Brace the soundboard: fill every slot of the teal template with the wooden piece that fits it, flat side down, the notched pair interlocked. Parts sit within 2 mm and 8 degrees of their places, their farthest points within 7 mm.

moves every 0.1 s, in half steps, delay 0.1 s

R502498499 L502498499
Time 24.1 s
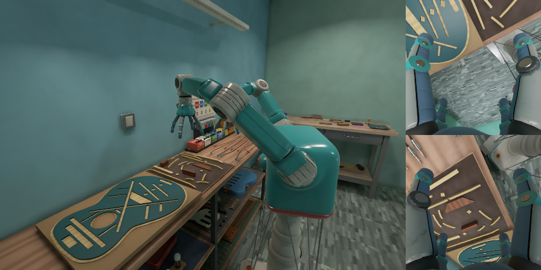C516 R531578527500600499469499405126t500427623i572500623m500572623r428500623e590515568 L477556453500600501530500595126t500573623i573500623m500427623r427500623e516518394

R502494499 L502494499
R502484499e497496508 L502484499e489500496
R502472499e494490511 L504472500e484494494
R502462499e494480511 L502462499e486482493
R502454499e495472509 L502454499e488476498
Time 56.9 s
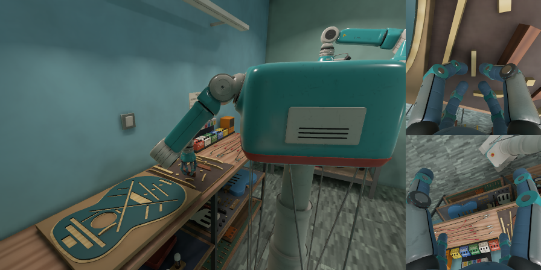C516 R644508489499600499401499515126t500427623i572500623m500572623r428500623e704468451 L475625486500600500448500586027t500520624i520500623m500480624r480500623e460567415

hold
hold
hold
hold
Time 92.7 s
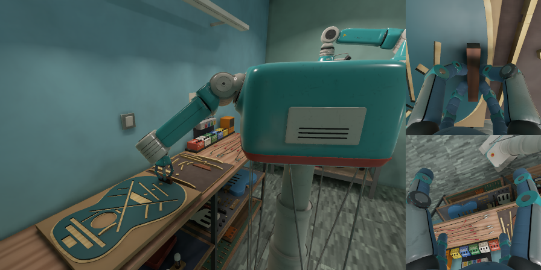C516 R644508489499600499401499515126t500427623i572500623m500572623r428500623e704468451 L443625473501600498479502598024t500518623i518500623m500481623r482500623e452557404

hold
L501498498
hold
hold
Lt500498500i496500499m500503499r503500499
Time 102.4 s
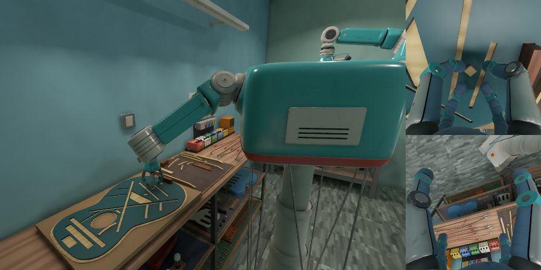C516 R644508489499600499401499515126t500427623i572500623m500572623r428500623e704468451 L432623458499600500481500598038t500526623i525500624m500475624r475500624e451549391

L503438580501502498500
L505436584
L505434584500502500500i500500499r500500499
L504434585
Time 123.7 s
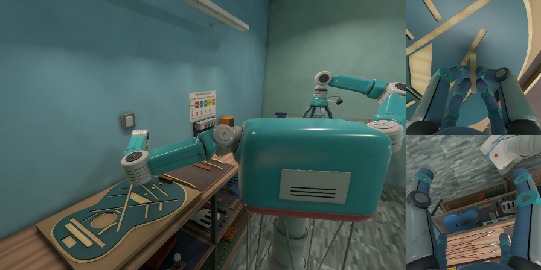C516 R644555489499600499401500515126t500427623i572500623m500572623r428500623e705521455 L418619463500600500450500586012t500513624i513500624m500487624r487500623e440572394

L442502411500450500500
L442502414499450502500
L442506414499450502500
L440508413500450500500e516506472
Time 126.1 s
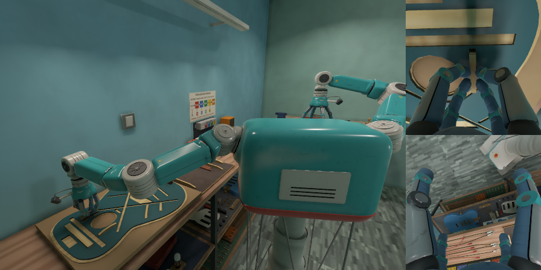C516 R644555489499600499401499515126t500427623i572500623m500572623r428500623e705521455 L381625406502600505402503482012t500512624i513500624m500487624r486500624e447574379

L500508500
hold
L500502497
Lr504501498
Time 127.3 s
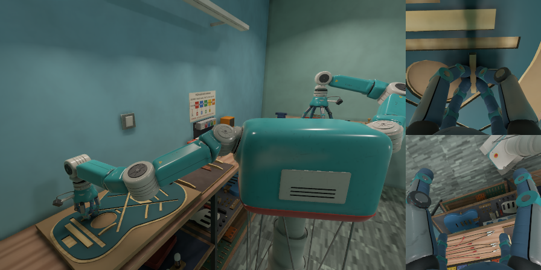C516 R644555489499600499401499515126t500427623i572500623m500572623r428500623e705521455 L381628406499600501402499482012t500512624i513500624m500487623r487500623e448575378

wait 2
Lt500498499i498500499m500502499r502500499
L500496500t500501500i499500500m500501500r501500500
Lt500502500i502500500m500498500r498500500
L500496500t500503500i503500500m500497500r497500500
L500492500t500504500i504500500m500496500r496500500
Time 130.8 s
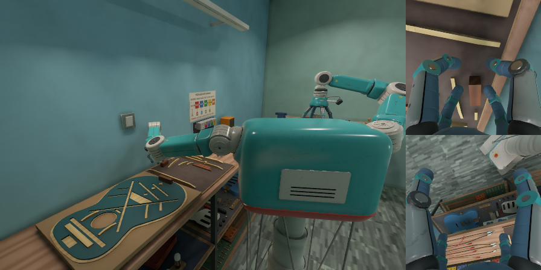C516 R644555489499600499401500515126t500427623i572500623m500572623r428500623e705521454 L424622524500600499406500465049t500531623i531500623m500469623r468500624e444576453

L523494562502496501500
L516496539
L507498518
L501498506
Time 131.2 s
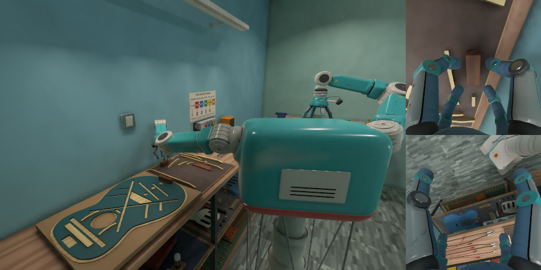C516 R644555489499600499401499515126t500427623i572500623m500572623r428500623e705521454 L428621536500600500407500463049t500531623i531500623m500469623r468500624e452575467

hold
hold
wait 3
L500496497
hold
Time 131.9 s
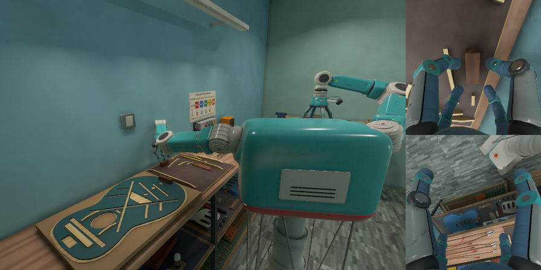C516 R644555489499600499401500515126t500427623i572500623m500572623r428500623e705521455 L428621536500600500407500463049t500531623i531500623m500469623r468500624e452575468

hold
hold
L501506498
L501518498
L501530498
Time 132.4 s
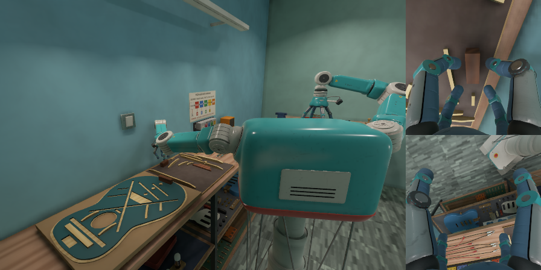C516 R644555489499600499401499515126t500427623i572500623m500572623r428500623e705521455 L428622536500600500407500463049t500531623i531500623m500469623r468500624e452575468

L501536498t500496500i495500499m500503500r505500499
L500528497498498499500i495500499m500504500r506500499
L500516497t500496500i495500500m500504500r506500500
L500504500t500496500i496500500m500504500r505500500
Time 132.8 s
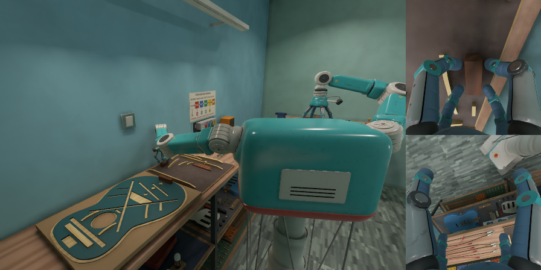C516 R644555489499600499401500515126t500427623i572500623m500572623r428500623e705521455 L428629536500600500407500462045t500529623i529500623m500471623r471500623e453578468

Lt500496500i496500500m500504500r504500500
Lt500496500i495500500m500504500r505500500
Li500500501m500499500r501500500
Lt500497499i495500498m500505498r505500498
Lt500496498i493500497m500507497r507500497
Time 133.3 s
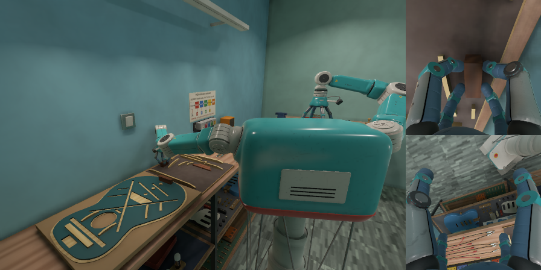C516 R644555489499600499401499515126t500427623i572500623m500572623r428500623e705521455 L428630536500600499408500462037t500525623i525500624m500474623r475500624e454578468

hold
hold
L500490497m500505499
L499482494500502500500
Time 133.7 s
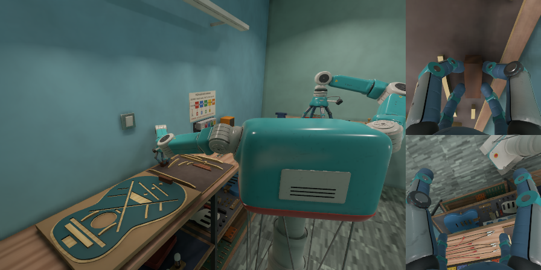C516 R644555489499600499401500515126t500427623i572500623m500572623r428500623e705521455 L428630536500600499408500462036t500524623i524500623m500475622r476500623e454578468

L495466484500510500500
L491452468501518498500e474490465
L484454445503522500500e462494441
L475466424500526500500e456492419
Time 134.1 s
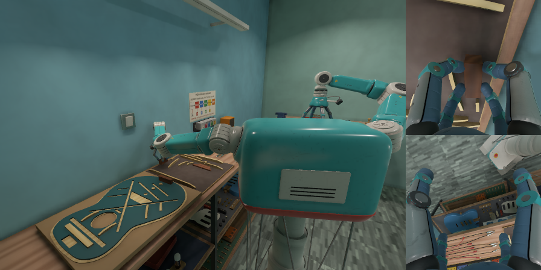C516 R644555489499600499401499515126t500427623i572500623m500572623r428500623e705521455 L427622531500600500404500470036t500524623i524500623m500475623r476500623e450576464

L471480408500530500500e453488410
L470492403500530500500e459488402
L470498403500528500500
L469498402498528499500
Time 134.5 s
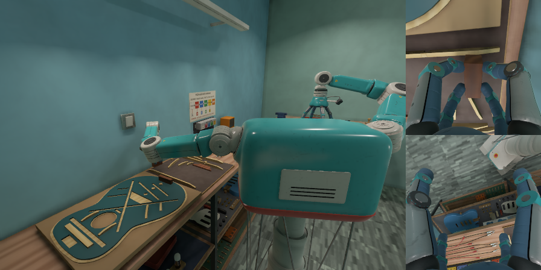C516 R644555489499600499401500515126t500427623i572500623m500572623r428500623e705521455 L421619512500600500400500492036t500524623i524500623m500475623r476500623e441574445

L469498402498528499500
L468500399500530500500e488498409
L468500399500530500500
L468498399497528500500
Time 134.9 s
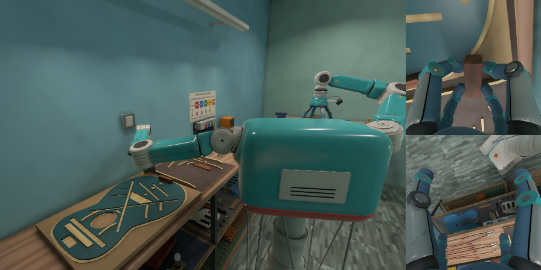C516 R644555489499600499401500515126t500427623i572500623m500572623r428500623e705521455 L414619491500600501401500514036t500524623i524500623m500475623r476500623e436571424

L470498403497528500500
L470498403500528500500
L469498402500528500500
L469498402500528500500
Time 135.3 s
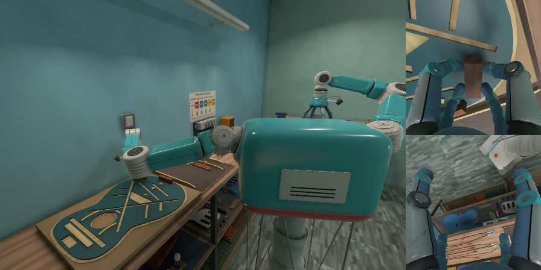C516 R644555489499600499401500515126t500427623i572500623m500572623r428500623e705521455 L407619469500600500406500535036t500524623i524500623m500475623r476500623e437571406

L470498403500530500500
L470500403500530500500
L469500402497528500500
L469498402497528500500
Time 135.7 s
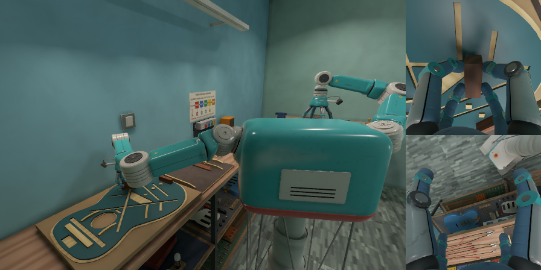C516 R644555489499600499401500515126t500427623i572500623m500572623r428500623e705521455 L401619448500600500416500554036t500524623i524500623m500475623r476500623e441571390

L469498402500530500500e526504449
L470498403500530500500e528520456
L470500403500528500500e523512462
L470498403500530500500e522502464
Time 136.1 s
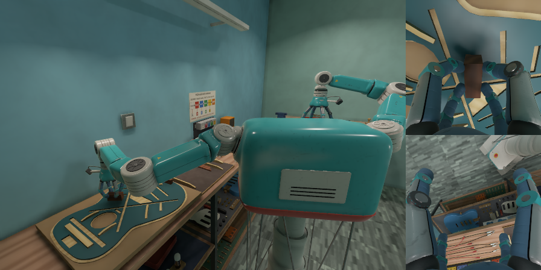C516 R644555489499600499401500515126t500427623i572500623m500572623r428500623e705521455 L394620427500600500430500571036t500524623i524500623m500475623r476500623e447572379

L470496403499530502500e522510471
L469498402499530502500e518506476
L469500404500528500500e514492478
L468498403500530500500e511496486
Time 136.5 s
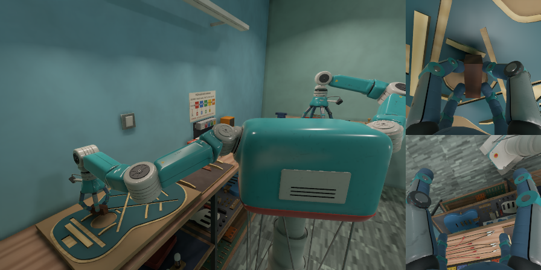C516 R644555489499600499401500515126t500427623i572500623m500572623r428500623e705521455 L387619405499600500447500585036t500524623i524500623m500475623r476500623e451573372

L470498403500530500500e505500494
L471500408500530500500e500492497
L474498421499528502500e497482498
L481498438499526502500e494484501
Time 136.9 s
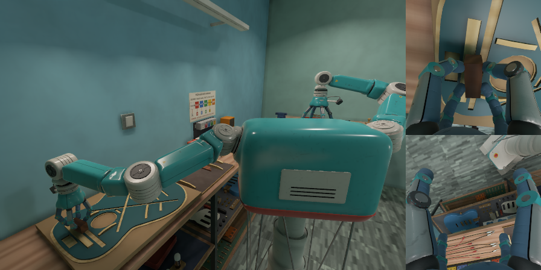C516 R644555489499600499401500515126t500427623i572500623m500572623r428500623e705521455 L381620385500600501466499594036t500524623i524500623m500475623r476500623e452571370

L489498462500520500500
L493498482500512500500
L498496493
L500498497
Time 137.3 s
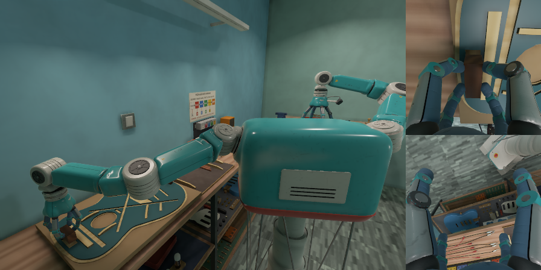C516 R644555489499600499401500515126t500427623i572500623m500572623r428500623e705521455 L379620377500600500478499598036t500524623i524500623m500475623r476500623e451569370

hold
hold
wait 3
L502498501
hold
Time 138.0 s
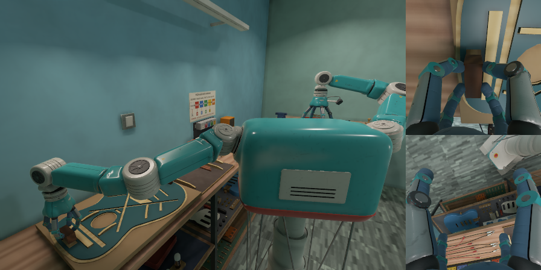C516 R644555489499600499401500515126t500427623i572500623m500572623r428500623e705521455 L379620377499600500478500598036t500524623i524500623m500475623r476500623e451569370

L500498500
hold
L500498500500502500500
L500500500
L496506502496500495500
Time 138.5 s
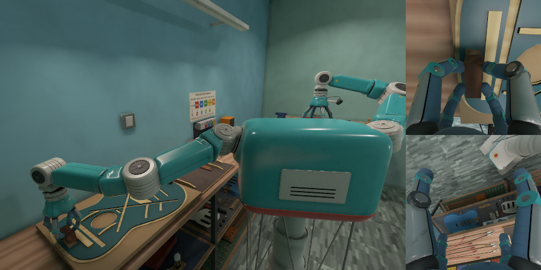C516 R644555489499600499401500515126t500427623i572500623m500572623r428500623e705521455 L379620378499600500479500598036t500524623i524500623m500475623r476500623e451569370

L493510502493500490500
L495512504493500492500
L499510502495500496500
L500506500
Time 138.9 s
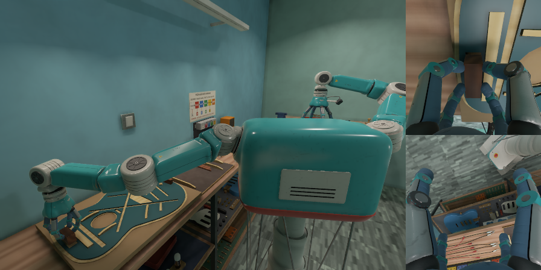C516 R644555489499600499401500515126t500427623i572500623m500572623r428500623e705521455 L378622378504600496479504598036t500524623i524500623m500475623r476500623e448568375

L498504499
hold
L499500502t500497499i494499498m500506498r506499498
hold
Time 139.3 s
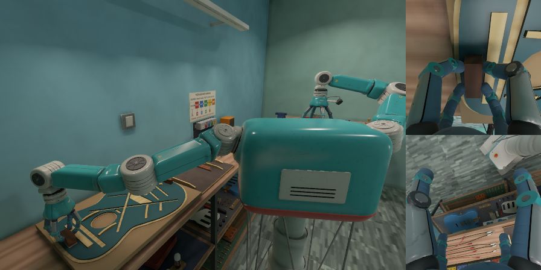C516 R644555489499600499401500515126t500427623i572500623m500572623r428500623e705521455 L378623378505600495479505598036t500524623i524500623m500475623r476500623e448569376

L499500502
L500502500503500502500
L501502498507500508500
L502502497506500509500
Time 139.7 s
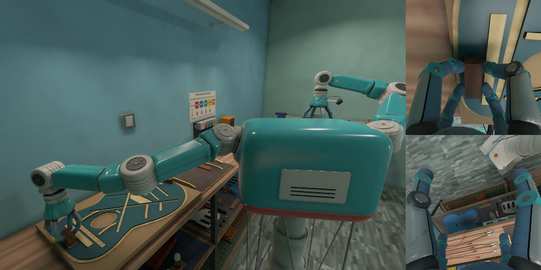C516 R644555489499600499401500515126t500427623i572500623m500572623r428500623e705521455 L378624378504600496479505598036t500524623i524500623m500475623r476500623e448569376

L504500498504500508500
hold
L501498498502500501500
hold
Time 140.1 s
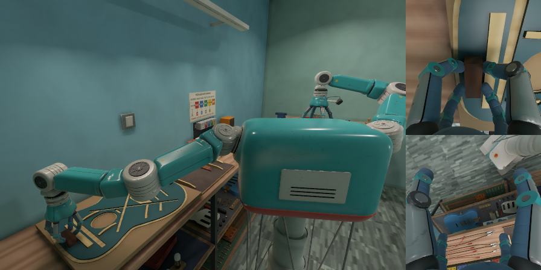C516 R644555489499600499401500515126t500427623i572500623m500572623r428500623e705521455 L378625378499600499479500598036t500524623i524500623m500475623r476500623e451571371

hold
hold
L500496500t500498500i496499499m500504499r504499499
Lt500499500i499500500m500502500r501500500
Lt500501500i501500500m500499500r499500500
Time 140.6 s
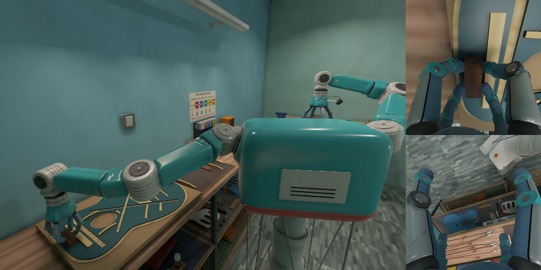C516 R644555489499600499401500515126t500427623i572500623m500572623r428500623e705521455 L378624378499600500479500598036t500525623i524500623m500475623r476500623e451571371

Lt500502500i502500500m500498500r498500500
L500494500t500503500i503500500m500497500r497500500
L500490500t500504500i504500500m500496500r496500500
L500486500t500504500i504500500m500496500r496500500
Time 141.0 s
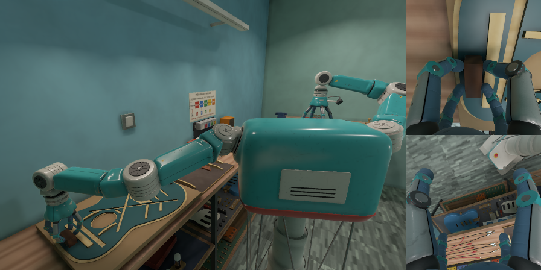C516 R644555489499600499401500515126t500427623i572500623m500572623r428500623e705521455 L378624378499600500479500598041t500527623i527500623m500473623r474500623e451570371

L501486498r496500500
L501490498t500502500i502500500
L500494500r498500500
Li501500500
